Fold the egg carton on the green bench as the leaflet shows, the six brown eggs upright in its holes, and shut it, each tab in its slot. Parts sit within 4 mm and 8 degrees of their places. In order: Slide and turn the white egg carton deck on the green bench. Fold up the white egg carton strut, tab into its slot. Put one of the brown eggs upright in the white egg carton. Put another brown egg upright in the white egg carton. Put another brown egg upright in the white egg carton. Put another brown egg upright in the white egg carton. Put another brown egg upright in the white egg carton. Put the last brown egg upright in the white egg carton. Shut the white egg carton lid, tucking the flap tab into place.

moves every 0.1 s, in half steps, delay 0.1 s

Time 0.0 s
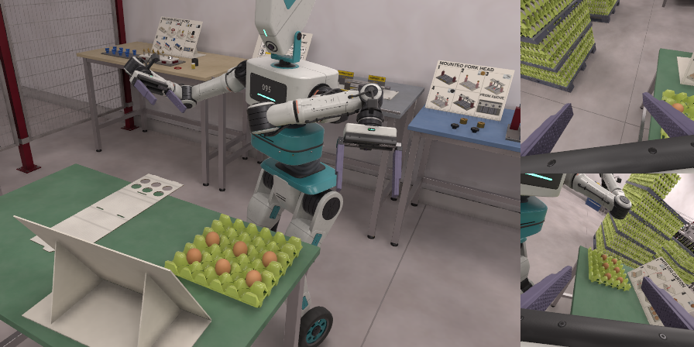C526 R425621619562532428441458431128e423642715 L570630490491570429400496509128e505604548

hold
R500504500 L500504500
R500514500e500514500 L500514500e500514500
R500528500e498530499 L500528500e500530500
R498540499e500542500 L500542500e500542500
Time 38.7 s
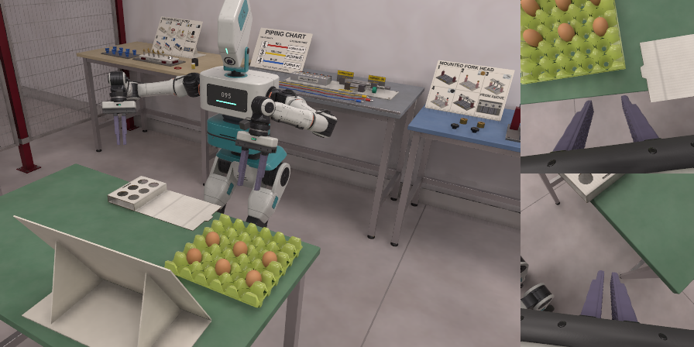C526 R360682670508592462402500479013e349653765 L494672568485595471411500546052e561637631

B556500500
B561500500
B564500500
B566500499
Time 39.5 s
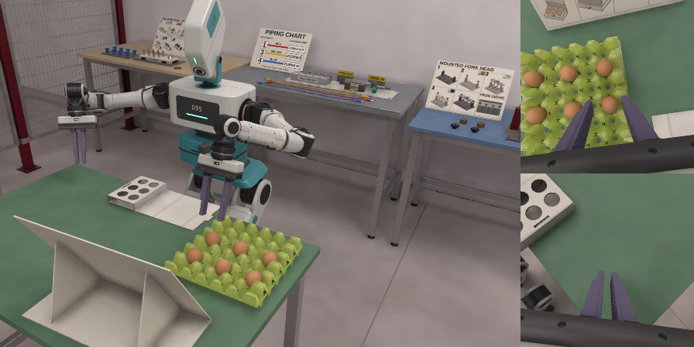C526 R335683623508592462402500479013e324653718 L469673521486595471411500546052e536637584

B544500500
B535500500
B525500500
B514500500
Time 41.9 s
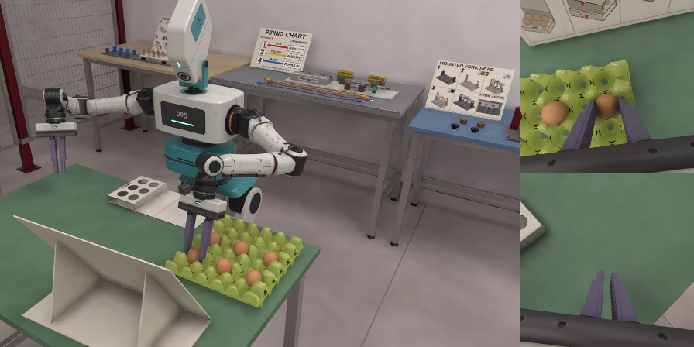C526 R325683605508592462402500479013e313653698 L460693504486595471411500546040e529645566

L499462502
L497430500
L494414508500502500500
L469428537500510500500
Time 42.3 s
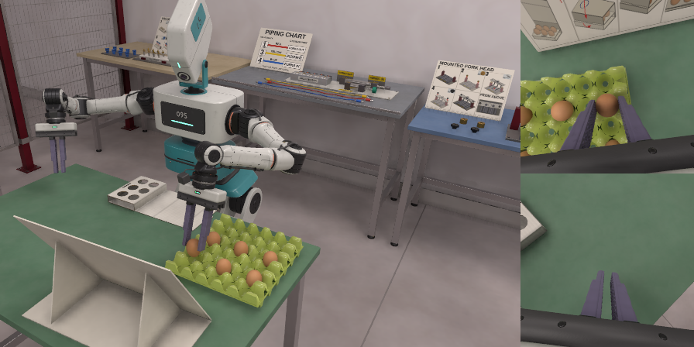C526 R325683605508592462402500479013e313653698 L459683504486595471411500546040e528642565

L441454568500518500500
L425478587500524500500
L417492595502526501500
L414500599502526501500e467496488
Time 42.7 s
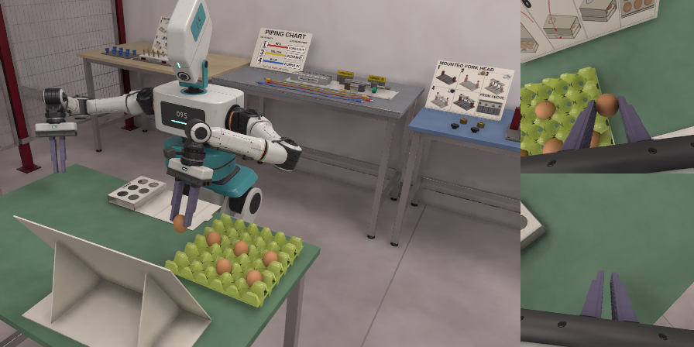C526 R325683605508592462402500479013e313653698 L446674519482595473419501558040e524639563

L413500600503528500500e456494486
L415498601501528498500e449490485
L416500600500528500500e443494486
L414500599502526501500
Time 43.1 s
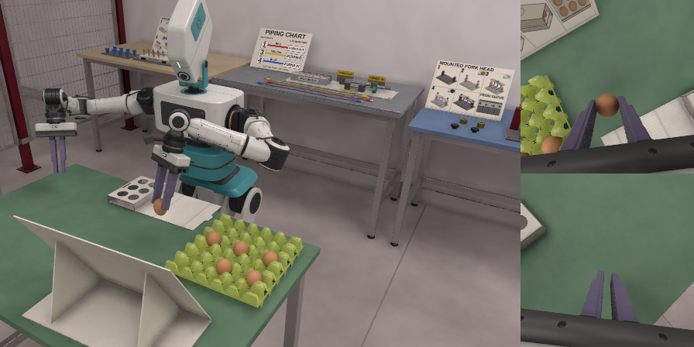C526 R325683605508592462402500479013e313653698 L427674541477595478432501574040e514637560

L414498599502526501500
L416498600502528501500
L416500600502528501500
L416500600502528501500
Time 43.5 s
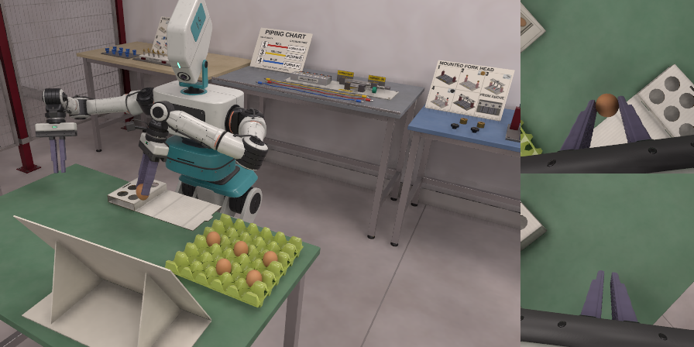C526 R325683605508592462402500479013e313653697 L408674563473595484449500586040e497636558

L417500598500526500500
L420508595499524502500
L425518587500520503500
L446530565502512501500
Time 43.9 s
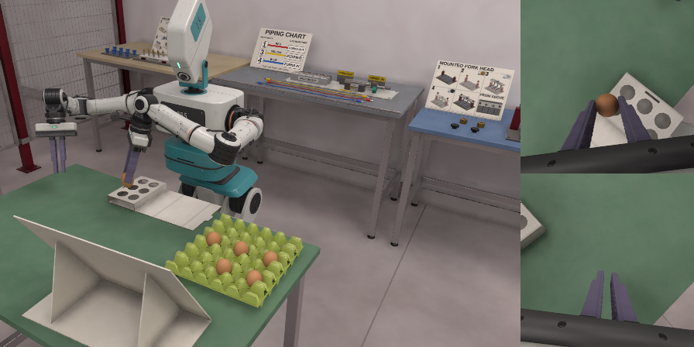C526 R325683605508592462402500479013e313653697 L390675585471595489466501594040e477634560

L466538540
L484526518
hold
L500500500
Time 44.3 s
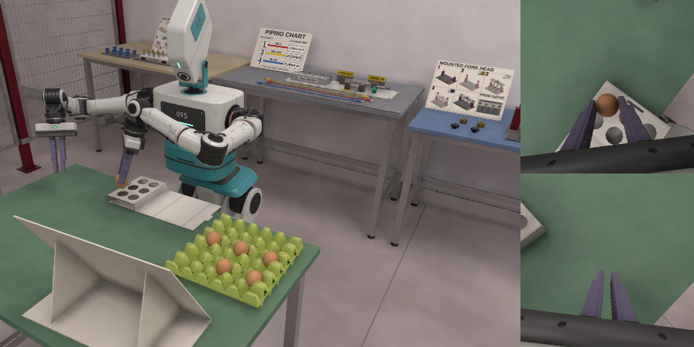C526 R325683605508592462402500479013e313653697 L384681592470595490469500595040e467637563

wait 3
L501498498
hold
L501498498
hold
hold
L499518502
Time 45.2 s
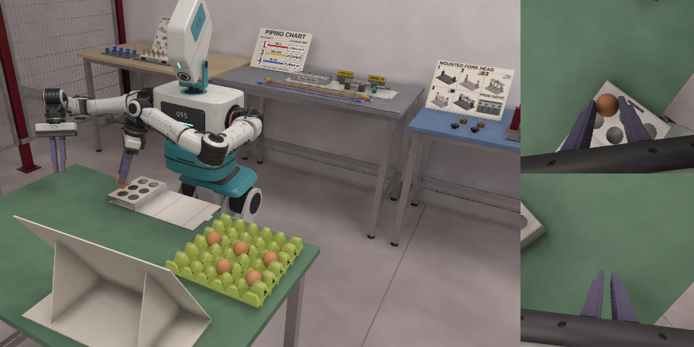C526 R325683605508592462402500479013e313653698 L384681592470595490469500595040e467637563

L497536500
L497542500500500503500
L500538500
L500528500
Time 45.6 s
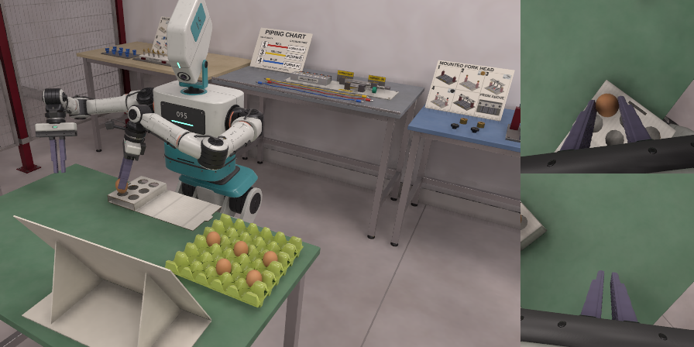C526 R325683605508592462402500479013e313653698 L383687592469595490469500595040e468640563

L500520500501500498510
L500510500500500500509
hold
hold
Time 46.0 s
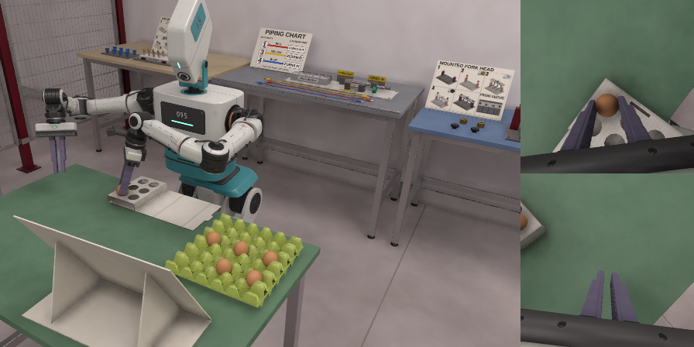C526 R325683605508592462402500479013e313653698 L383692592469595490469500595040e469643563

L500500500
hold
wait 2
L500478500
L500454500
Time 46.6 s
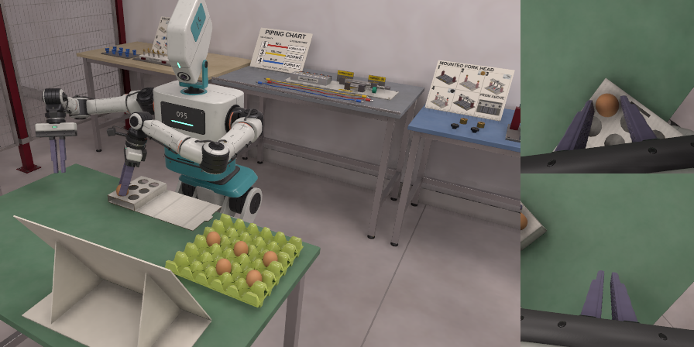C526 R325683605508592462402500479013e313653698 L383692592469595490469500595049e469643562

L506430495500498500500
L518422481501496498500
L548448451501488498500
L574482420500482500500
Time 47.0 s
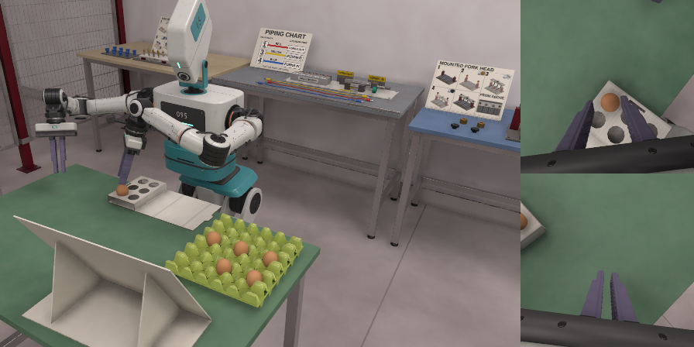C526 R325683605508592462402500479013e313653698 L385678590469595490468499595049e469636562

L588498408500480500500
L591502408498480499500
L591504408500478497500
L589504406501478498500
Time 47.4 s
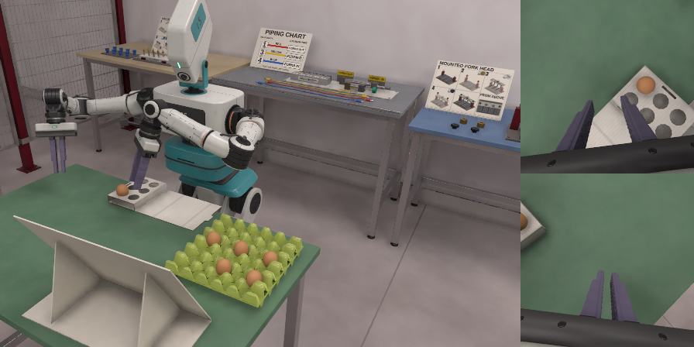C526 R325683605508592462402500479013e313653698 L403676572471594485455500589049e490637558

L589504406500480500500
L591504408498480499500
L590502409500478497500
L588502408500478497500
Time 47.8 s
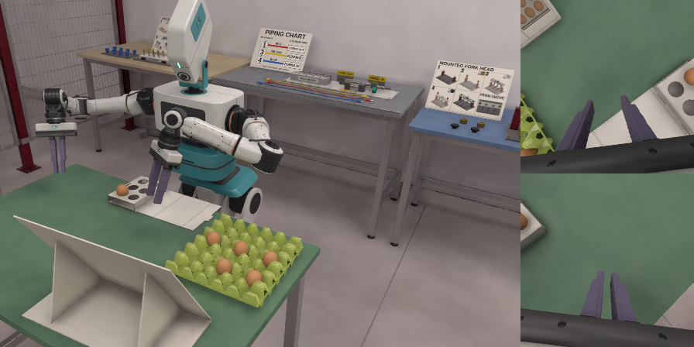C526 R325683605508592462402500479013e313653698 L423677551473595481441499581049e512639559

L589502406500478500500
L589502406500478500503e560500526
L591502408498480499500e551496522
L591502408498480499500e542498520
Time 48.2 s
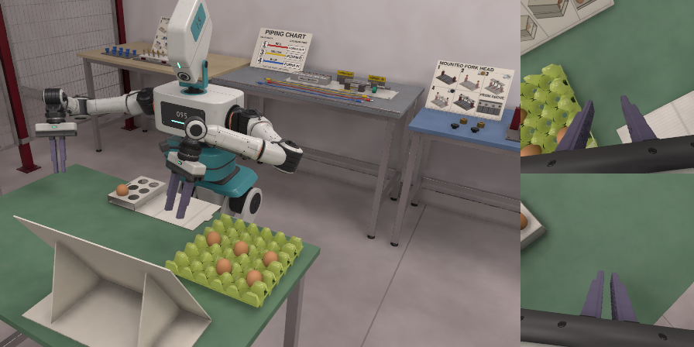C526 R325683605508592462402500479013e313653698 L443677531477595478428499570049e526640564

L591504408498478499500
L589504406498478499500
L588502408498478499500
L586502411498480499500
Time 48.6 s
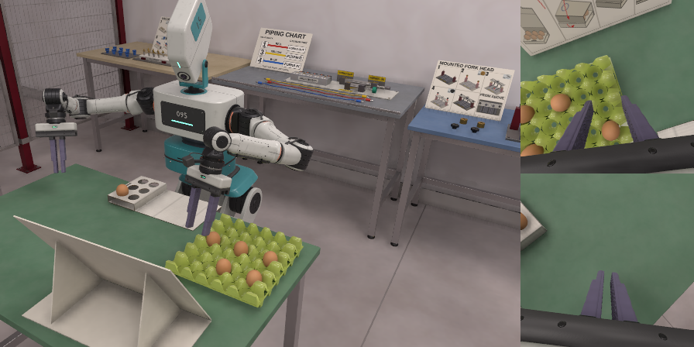C526 R325683605508592462402500479013e313653698 L463678510481595475418499558052e534640568

L572502426498484499500
L554500445498488499500
L527498470498492499500
L507498490
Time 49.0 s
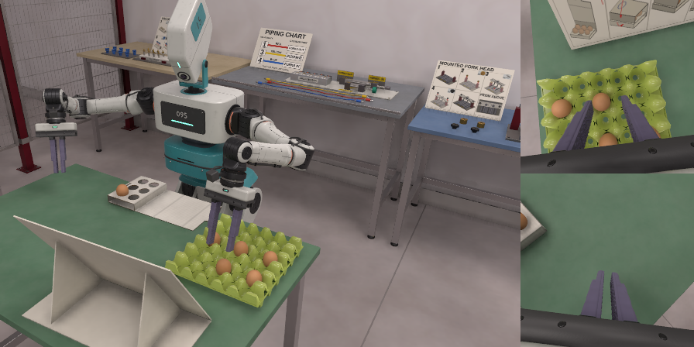C526 R325683605508592462402500479013e313653698 L480678494485595473412499547052e534640568

L498500499
hold
hold
hold
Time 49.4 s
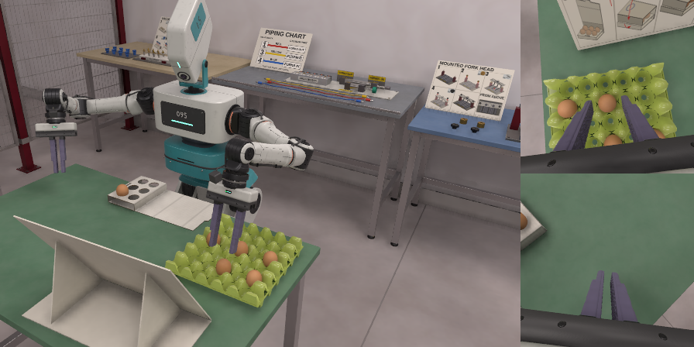C526 R325683605508592462402500479013e313653698 L481678493485595472411500546052e534640568

hold
L497500500
hold
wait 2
L503526500500500500497
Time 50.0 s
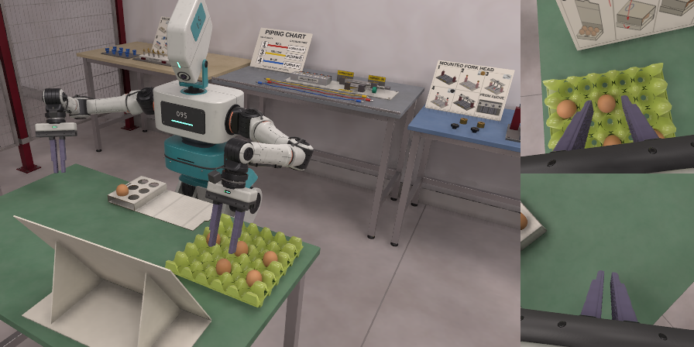C526 R325683605508592462402500479013e313653698 L480678493485595472411500546052e534640568

L507554497
L507564497
L504556498
L502544501
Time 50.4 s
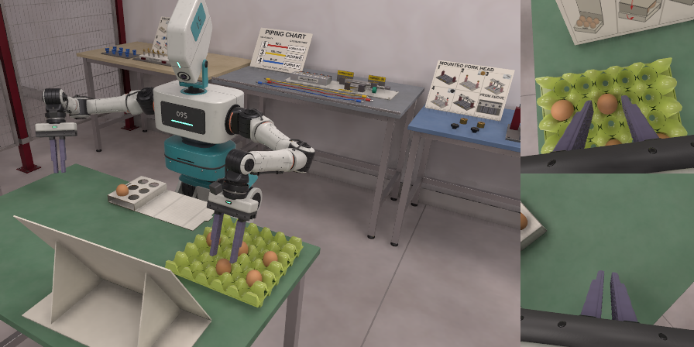C526 R325683605508592462402500479013e313653698 L481687493485595472411500546050e535643569

L500532500
L500518500
hold
hold
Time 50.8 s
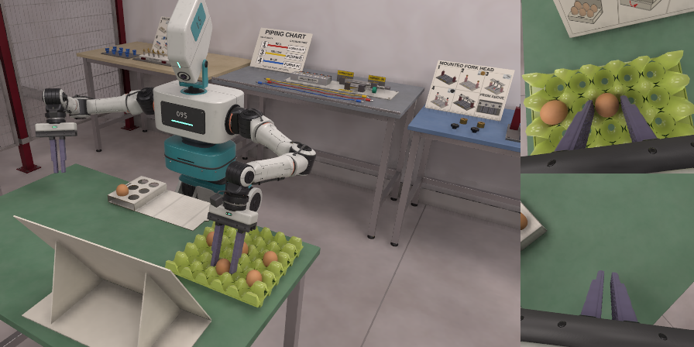C526 R325683605508592462402500479013e313653698 L481695493485595472411500546049e537645570

L500500500500500500488
hold
hold
hold
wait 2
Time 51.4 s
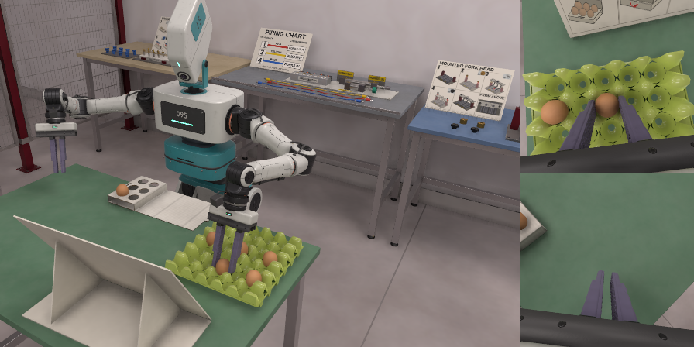C526 R325683605508592462402500479013e313653698 L481695493485595472411500546041e537645570

hold
hold
L500482500
L500460500
L499432502
